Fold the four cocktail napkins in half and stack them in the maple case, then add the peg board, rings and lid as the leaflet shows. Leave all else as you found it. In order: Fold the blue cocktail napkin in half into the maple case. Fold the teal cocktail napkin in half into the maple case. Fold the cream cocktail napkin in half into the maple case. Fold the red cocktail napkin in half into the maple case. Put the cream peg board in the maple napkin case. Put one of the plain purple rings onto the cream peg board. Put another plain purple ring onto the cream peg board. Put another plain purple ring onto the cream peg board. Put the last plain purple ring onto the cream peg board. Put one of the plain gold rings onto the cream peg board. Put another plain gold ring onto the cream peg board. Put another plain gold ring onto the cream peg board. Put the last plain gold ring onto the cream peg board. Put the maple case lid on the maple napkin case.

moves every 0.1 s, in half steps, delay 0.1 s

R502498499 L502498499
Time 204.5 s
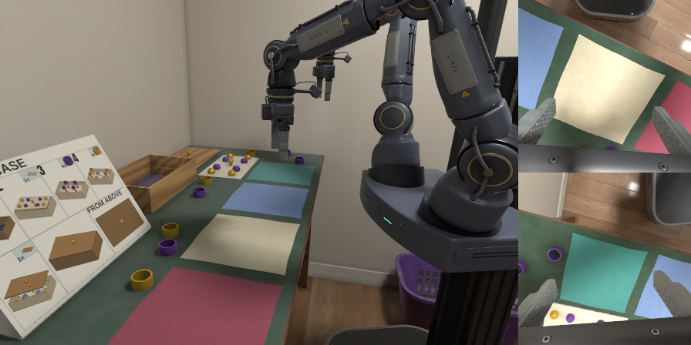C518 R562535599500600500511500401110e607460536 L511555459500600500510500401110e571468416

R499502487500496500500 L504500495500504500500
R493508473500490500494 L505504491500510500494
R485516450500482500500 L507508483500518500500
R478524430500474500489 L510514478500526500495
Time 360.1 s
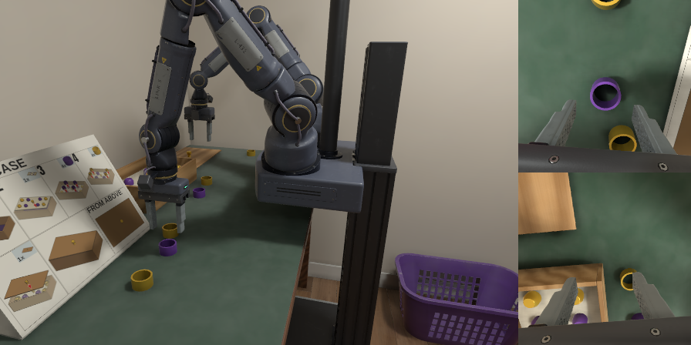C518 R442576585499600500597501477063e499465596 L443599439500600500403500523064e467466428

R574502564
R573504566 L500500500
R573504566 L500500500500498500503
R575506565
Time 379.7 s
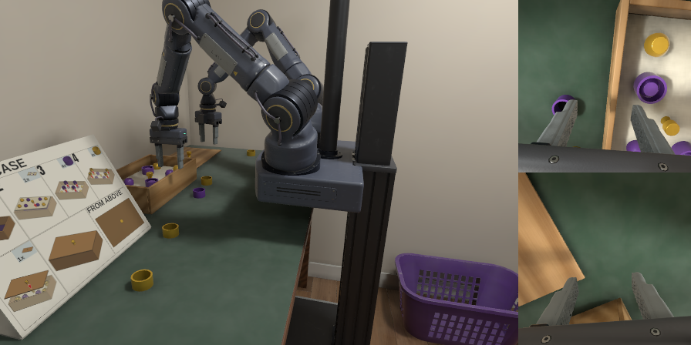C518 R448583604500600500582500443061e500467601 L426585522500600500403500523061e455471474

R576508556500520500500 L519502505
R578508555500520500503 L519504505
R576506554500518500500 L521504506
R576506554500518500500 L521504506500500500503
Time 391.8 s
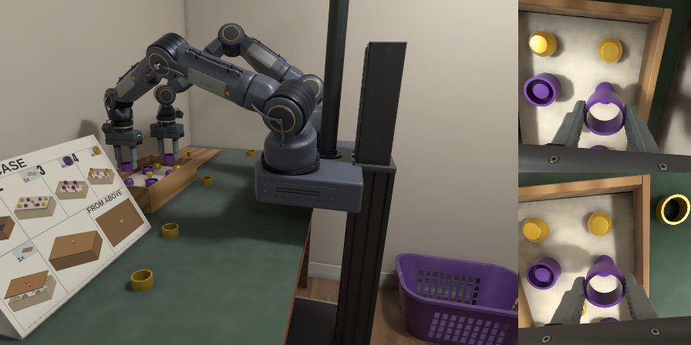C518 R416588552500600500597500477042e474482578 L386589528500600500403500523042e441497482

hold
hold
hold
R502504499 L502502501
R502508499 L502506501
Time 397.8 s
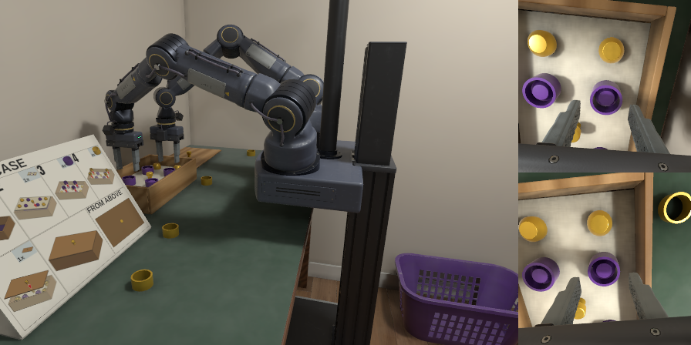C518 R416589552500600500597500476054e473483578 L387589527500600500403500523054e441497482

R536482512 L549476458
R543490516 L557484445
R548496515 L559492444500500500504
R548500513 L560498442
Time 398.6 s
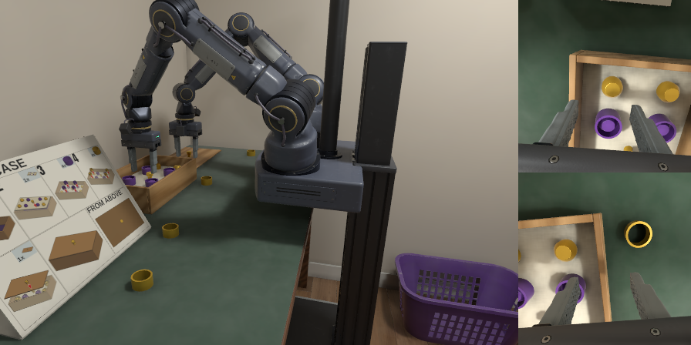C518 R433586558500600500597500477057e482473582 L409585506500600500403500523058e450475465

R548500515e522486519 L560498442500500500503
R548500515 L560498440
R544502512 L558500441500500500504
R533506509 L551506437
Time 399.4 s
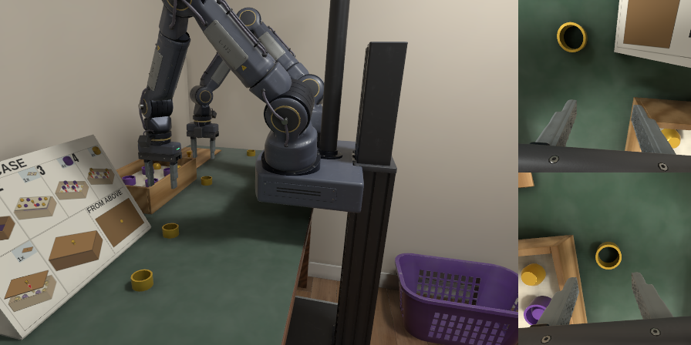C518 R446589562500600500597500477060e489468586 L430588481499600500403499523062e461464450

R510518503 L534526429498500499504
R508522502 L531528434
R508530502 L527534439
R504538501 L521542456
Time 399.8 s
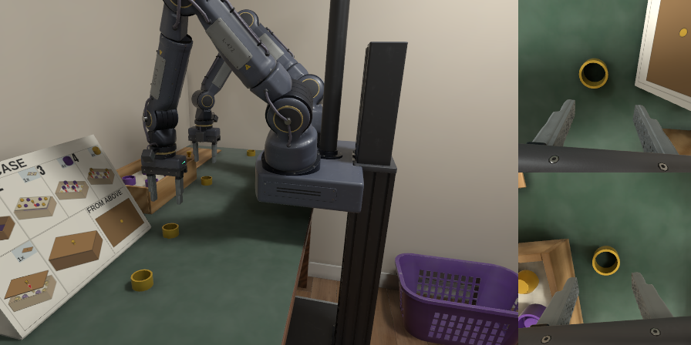C518 R448593563500600500597500476060e487470586 L436594466500600499403500523066e462464445

R504544501 L515546469
R502538501 L508538486
R502526501 L504526493500500500500
R502512501 L503514497
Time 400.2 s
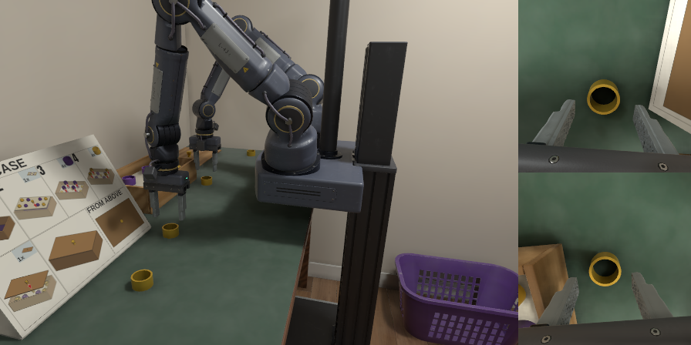C518 R448601563500600500597500477060e482475585 L438602461500600499403500523066e457469444

hold
hold
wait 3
R502502499 L501500502
R502506499 L503506503502500501500
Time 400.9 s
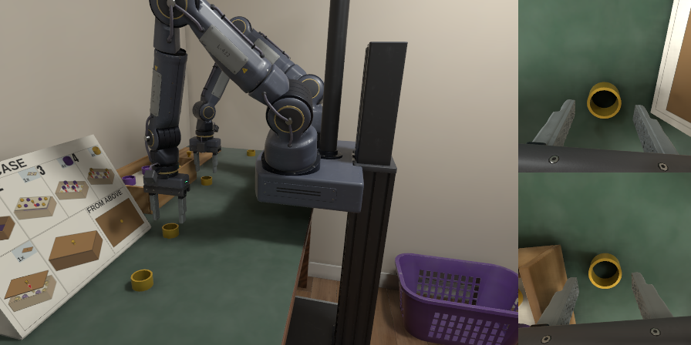C518 R448602563500600500597500477060e481476584 L438604460500600499403500523066e456470445

R502510499 L503510503
R500510500 L502512501
R500512500 L502510501
R502510501 L502510501
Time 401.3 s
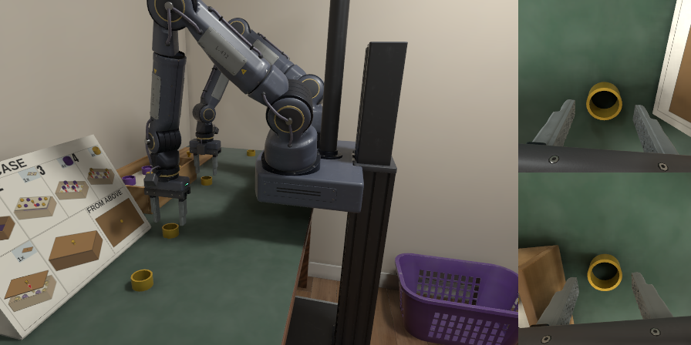C518 R448605563500600500597500477060e479477584 L438606461500600500403500524066e454471446

R504510501 L502510501
R502510501 L502512501
R502512501 L502512501
R502512501 L502512501
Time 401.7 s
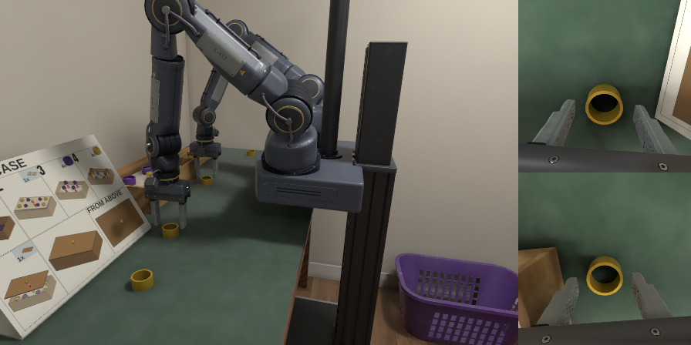C518 R448607563500600500597500477060e478478583 L439608461500600500403500523066e453473447

R502512501 L502510501
R502512501 L502510501
R502510499 L502510501
R502510499 L502510501
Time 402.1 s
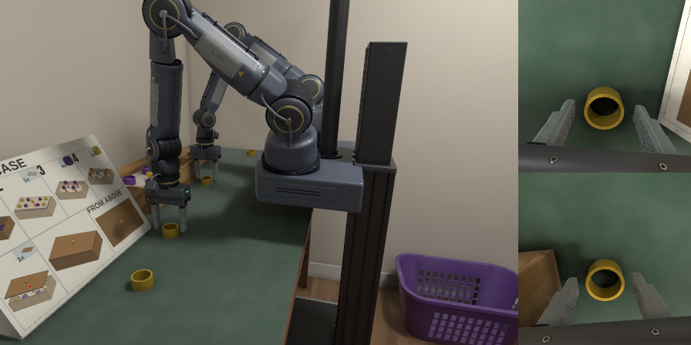C518 R448610563500600500597500477060e476480583 L439611461500600500403500523066e451475449

R500510500 L502510501
R502508501 L502508501
R502504501
L502502499
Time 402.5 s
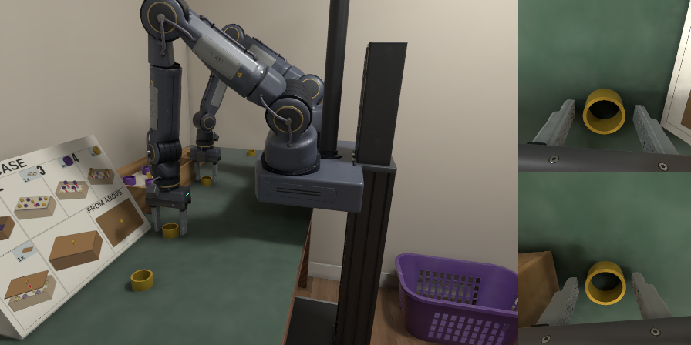C518 R448612563500600500597500476060e475482582 L439613461500600500403500524066e449477450

hold
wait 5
R504500501
hold
hold
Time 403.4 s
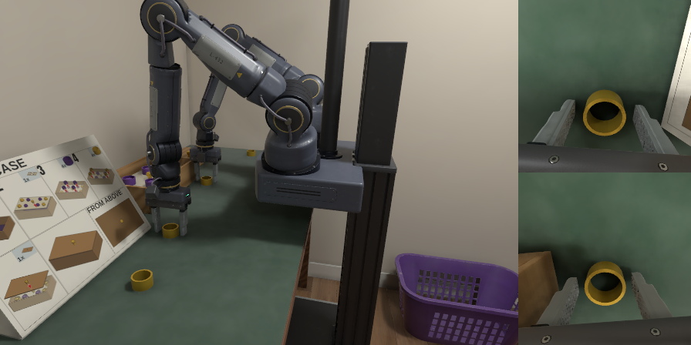C518 R448612563500600500597500476060e475482582 L439613461500600500403500523066e449477450

R502498501
R502498501498500499495 L502498501500500500495
hold
R500498500 L502498501500498500500
R500498500499498502500
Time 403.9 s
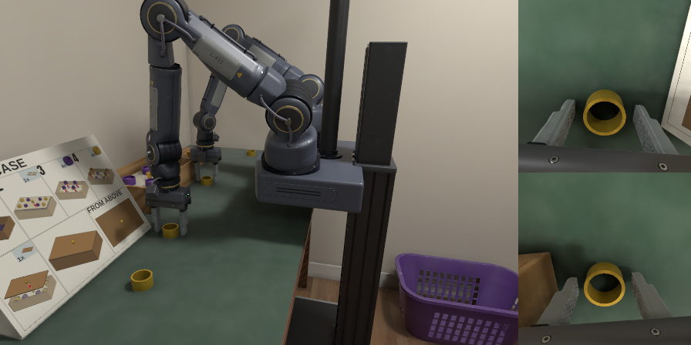C518 R448612563500600500597500476056e475482583 L439613461500600500403500524066e449477450

R500498500499498502495 L501498498500500500495
hold
R502498499500500500496 L502500501500500500495
hold
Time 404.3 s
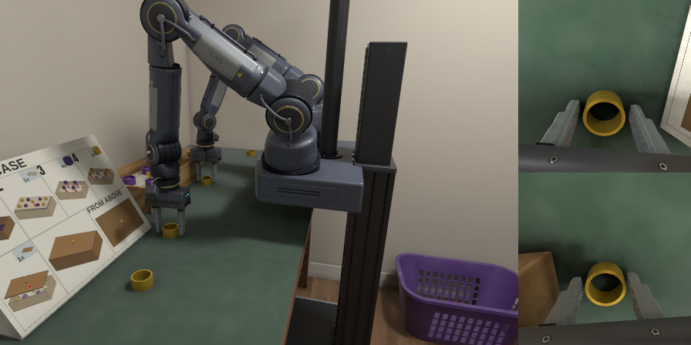C518 R448612563500600499597500477050e475482583 L438613461500600500403500523056e449477449

L502500501500500500495
hold
R502500501500500500495 L502498501500500500495
hold
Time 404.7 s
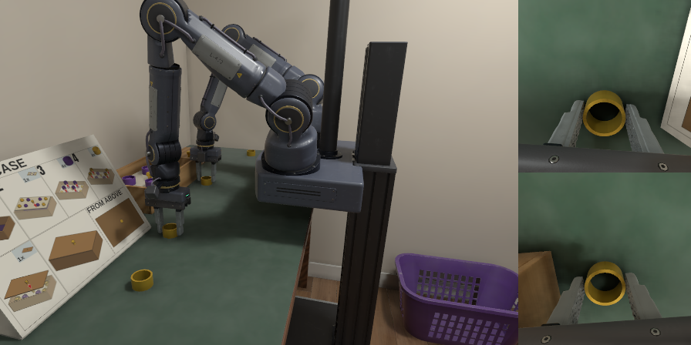C518 R448612563500600499597500477046e475482583 L439613461500600500403500523046e449478450

R502500501500500500495 L502498501500500500495
hold
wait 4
R502486501 L502484501499500502500
R502468501 L502468501
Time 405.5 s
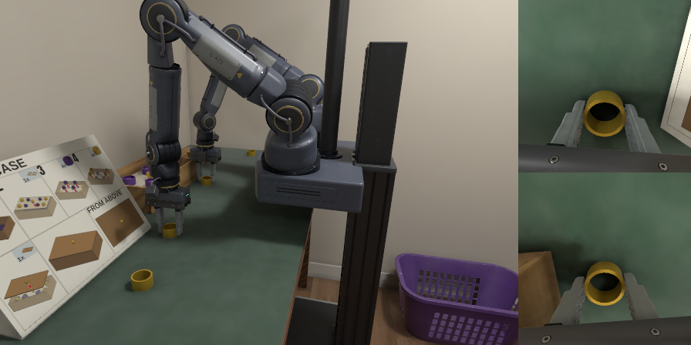C518 R448612563500600499597500477043e475482583 L439613461500600500403500523043e449478449

R502446499 L503448503
R502434499502502501500 L504438509
R502432501 L504434522
R500436500 L503436534
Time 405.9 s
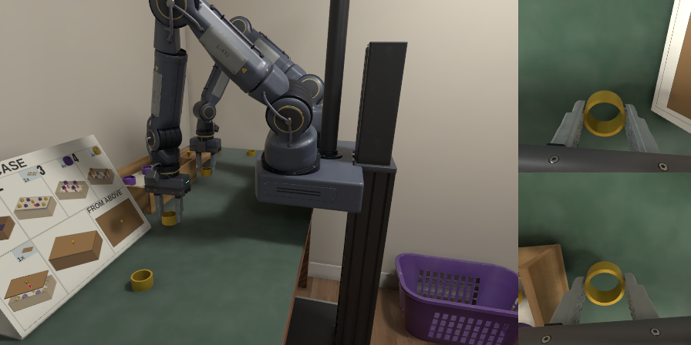C518 R448601563500600500597500477043e481475585 L439602462499600500403500523043e455470446

R499444502 L502442546
R498446499 L501444554
R496452501 L497452557
R491458502 L490458557
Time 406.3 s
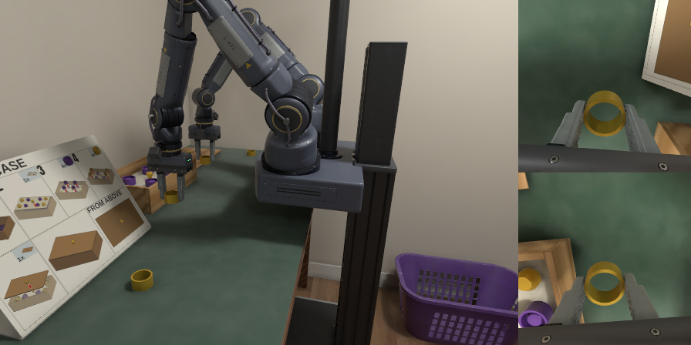C518 R448589563500600500597500476043e488468586 L439590472500600500403500523043e463463446

R482470503 L479470561
R476480504 L470480562
R469488506 L463488565
R469490506 L459490563
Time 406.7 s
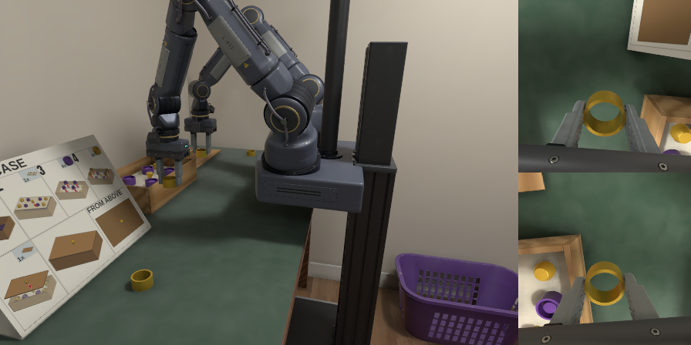C518 R444583564500600500597500476043e491467587 L434585484500600500403500523043e464461450

R467492505 L458492563
R465492507 L456492560
R459494507 L450494553
R452494509 L444494545
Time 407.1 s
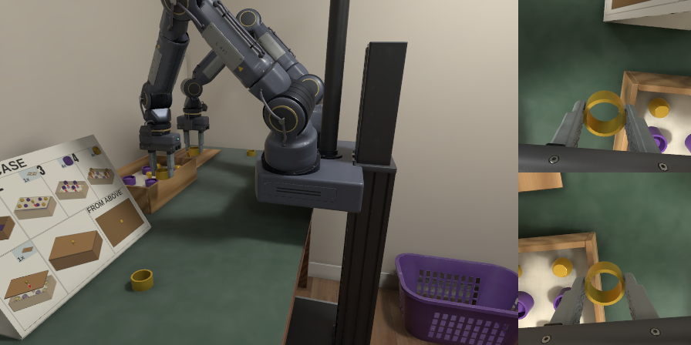C518 R436582565500600500597500476043e489469588 L425583497500600500403500523043e459465457

R445498512 L438498535
R436498513 L430500528
R432500512 L427500523
R435502511 L430500522
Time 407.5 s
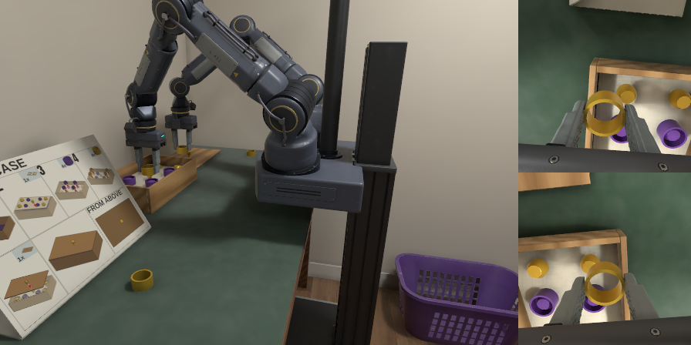C518 R424582568500600500597500477043e484474588 L411583504500600500403500523043e453471462

R434502513 L430500522
R434502515 L428502521
R434502515 L427502523
R436506513 L431506522
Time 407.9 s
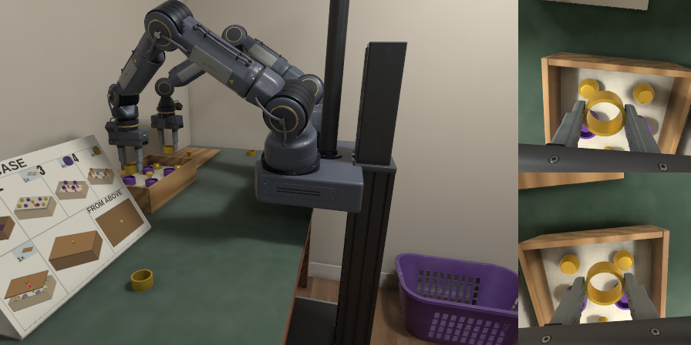C518 R410582570500600500597500476043e477482587 L396584509500600500403500523043e447480466

R445512510 L441512517
R456518509 L454518510
R471520507 L469520506
R484518504 L482518503
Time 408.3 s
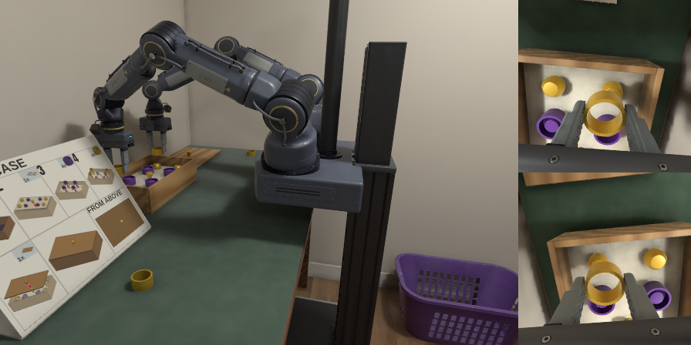C518 R399586573500600500597500476043e470492584 L384587512500600500403500523043e442491471

R494510500
hold
L502498501
hold
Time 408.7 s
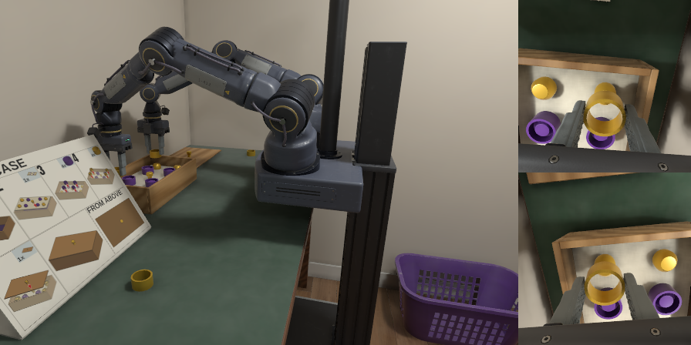C518 R397588573500600500597500476043e468496583 L383589512500600500403500523043e440494472

R502498501
hold
R504502501 L502502499
R504508501498498499500 L502508499500502500500
R502510501 L502512499
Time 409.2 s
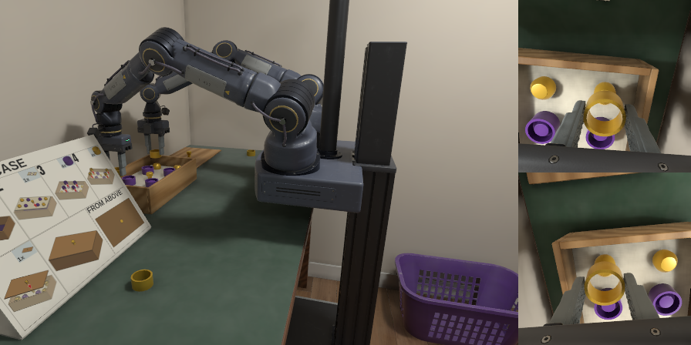C518 R397588573500600500597500477043e468496583 L383589512500600500403500523043e440494472

R502510499 L502510499
R502510499 L502510499
R502510499 L502510499
R502510501 L502510501
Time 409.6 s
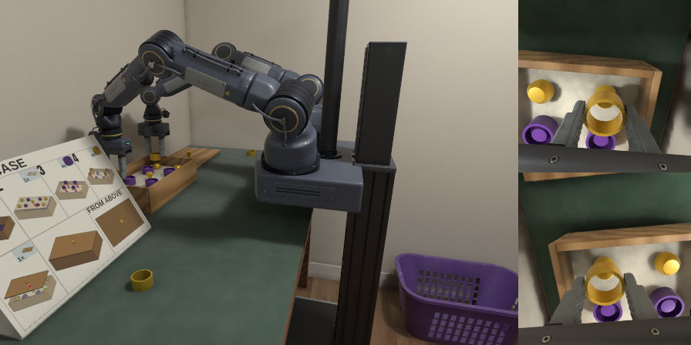C518 R397591573500600499597500477043e468498584 L383592512500600500403500524043e440496472

R502508499 L500510500
R502510499 L502510499
R502510499 L502510499
R502510501 L502510499
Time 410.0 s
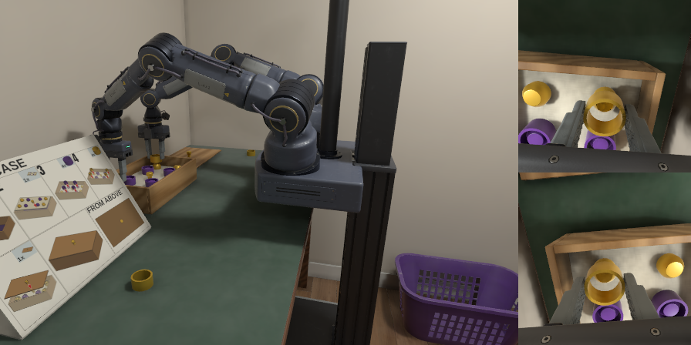C518 R397593573500600499597500477043e467499584 L383594512500600500403500524043e439497473

R502510501 L502510499
R502510499 L502510499
R502508499 L502510501
R502508501 L502510501
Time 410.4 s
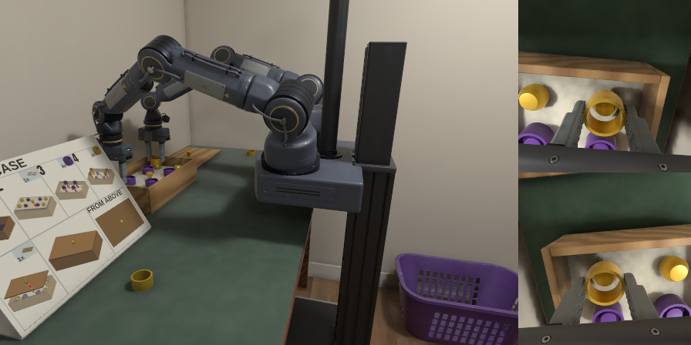C518 R397596573500600499597500477043e467500583 L383597512500600500403500524043e439499473

R502510501 L502510501
R502510501 L502510499
R502510499 L502508499
R502508499 L502508499
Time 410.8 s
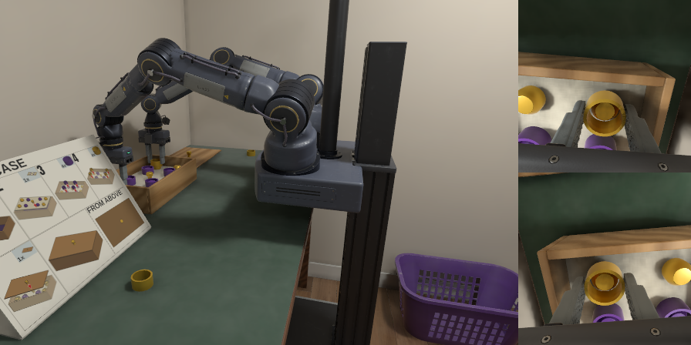C518 R397598573500600499597500477043e466502583 L383599512500600500403500524043e438500473

R502506499 L502506501
R502504501 L500504500
R502504501 L502504501
R502502501 L502504499
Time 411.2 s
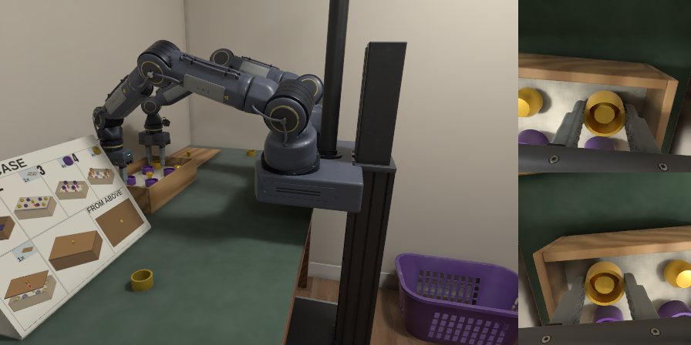C518 R397600573500600499597500477043e466503583 L382601512500600500403500524043e438502474

hold
R502500501 L502500499
hold
hold
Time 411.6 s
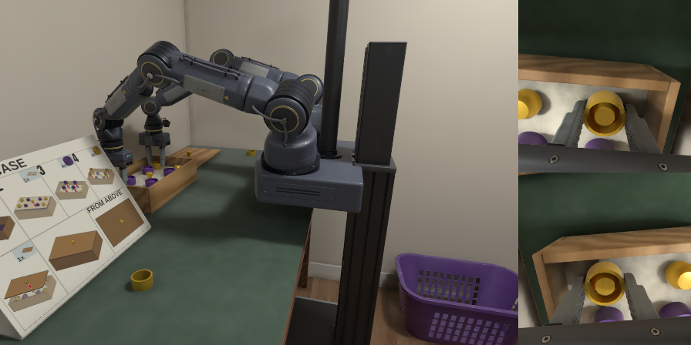C518 R397600573500600499597500477043e466503583 L382601512500600500403500524043e438502474

R502498499
hold
hold
hold
R503498497
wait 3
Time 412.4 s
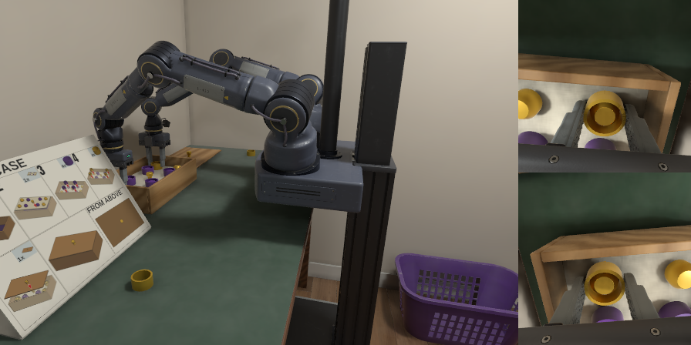C518 R397600573500600499597500477043e466503583 L383601512500600500403500524043e438502474

R502498501502502501510 L502498501500500500510
R502498501502502501511 L502498501500500500511
hold
hold
L502498499
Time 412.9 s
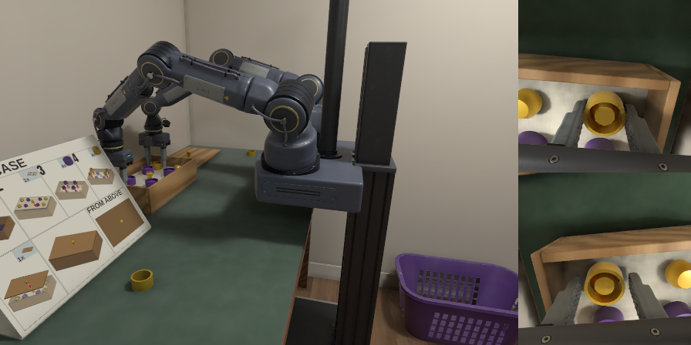C518 R397600573500600500597500476054e466503583 L382601512500600500403500524043e438502474

hold
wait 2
R502494499 L502496499
R502490499 L502492499
R502484499 L502484501
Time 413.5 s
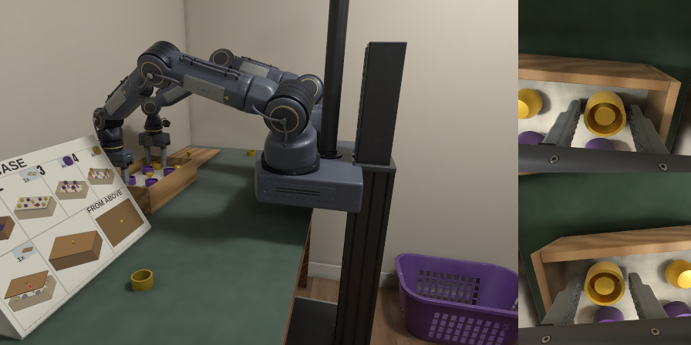C518 R397600573500600500597500476054e466503583 L383601512500600500403500524054e438502474

R502480501 L502478501
R502474501 L502474501
R502470499 L502470499
R502464499 L502460499
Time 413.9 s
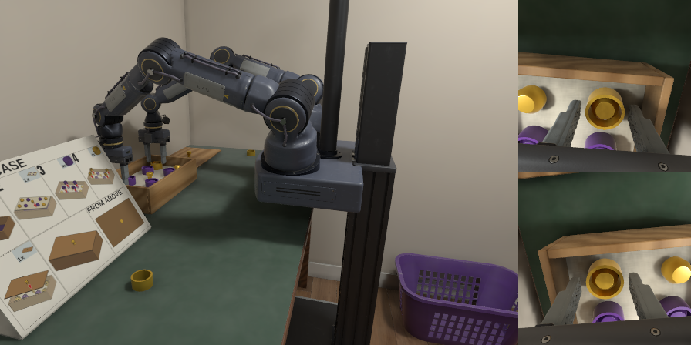C518 R397596573500600500597500476054e466501583 L383598512500600500403500524054e439500473

R502462499 L502454499
R504476501 L502466501
R502490501 L502486501
hold
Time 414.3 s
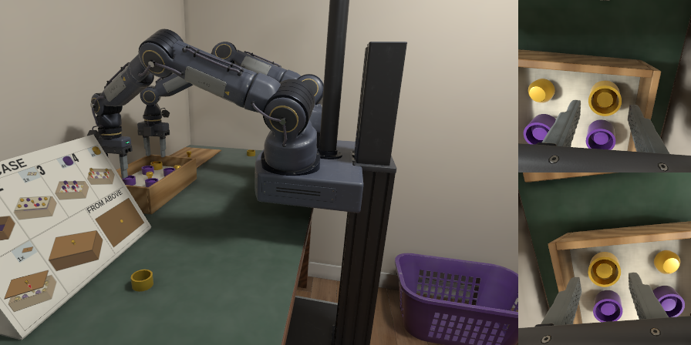C518 R397590573500600500597500476054e468497583 L383590512500600500403500524054e440495472

hold
R510486507 L511488497
R520474518500500500503 L524476494500498500503
R536468535 L547470488
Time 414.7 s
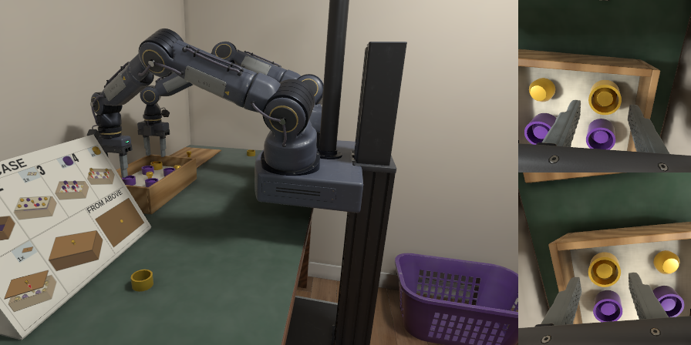C518 R398589573500600500597500477054e468496583 L383590512500600500403500524054e440494472

R553474550 L568474479
R561482563 L585482472
R566490568 L590490469
R566494568 L588494468
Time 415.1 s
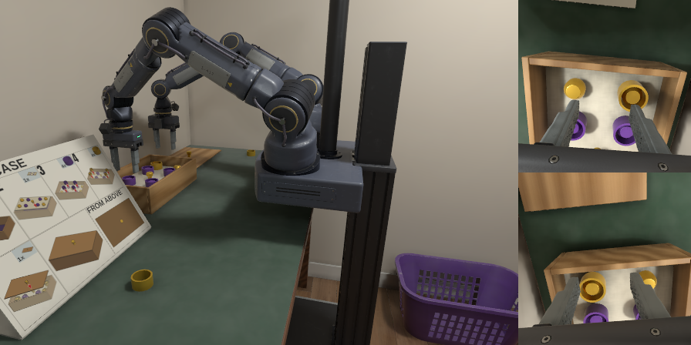C518 R407584583500600500597500476057e476487591 L395585508500600500403500523057e446482467

R566496568 L588496466
R567496566 L590494467500500500503
R565496566501498498503 L589496465
R563496563 L578496457
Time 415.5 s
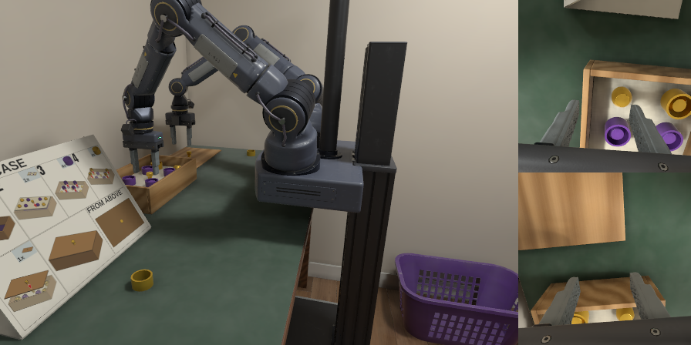C518 R420584597500600500597500476057e486481600 L413584502499600500403499523057e453471461

R565500564500500500504 L565500445500500500504
R563504563e548490538 L550502431
R561506563 L539504420
R561508563 L531504411
